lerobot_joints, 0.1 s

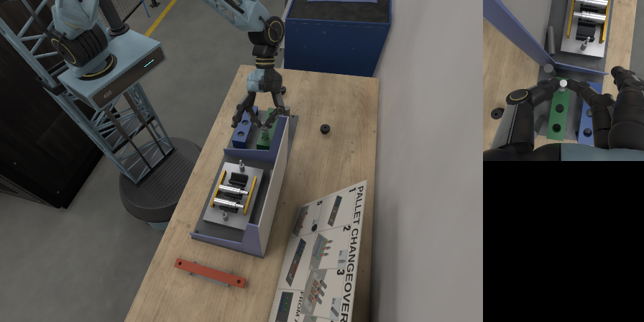R joints -6 42 30 107 -64 60 -130, 688 187 152, 24 -46 -86, -89 -45 -1, 8, tips 0 -18 175, 30 94 176, 0 14 177, -30 95 176. Torso joints 558. Camera 1067 -304 849, -41 38 -83, 79 61 -11
{"j1.pos": -6.5, "j2.pos": 41.6, "j3.pos": 30.0, "j4.pos": 106.9, "j5.pos": -63.7, "j6.pos": 59.5, "j7.pos": -130.4, "grip.pos": 5, "thumb_x.pos": 0.0, "thumb_y.pos": -17.7, "thumb_z.pos": 174.7, "index_x.pos": 30.3, "index_y.pos": 94.5, "index_z.pos": 176.2, "middle_x.pos": 0.0, "middle_y.pos": 13.8, "middle_z.pos": 177.1, "ring_x.pos": -30.3, "ring_y.pos": 94.8, "ring_z.pos": 176.1, "t1.pos": 558.3}

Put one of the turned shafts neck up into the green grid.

{"j1.pos": -6.1, "j2.pos": 41.7, "j3.pos": 30.2, "j4.pos": 106.7, "j5.pos": -63.4, "j6.pos": 59.3, "j7.pos": -131.1, "grip.pos": 0, "thumb_x.pos": 0.0, "thumb_y.pos": 3.6, "thumb_z.pos": 164.7, "index_x.pos": 30.3, "index_y.pos": 94.4, "index_z.pos": 176.2, "middle_x.pos": 0.0, "middle_y.pos": -18.9, "middle_z.pos": 159.0, "ring_x.pos": -30.3, "ring_y.pos": 94.4, "ring_z.pos": 176.2, "t1.pos": 558.3}
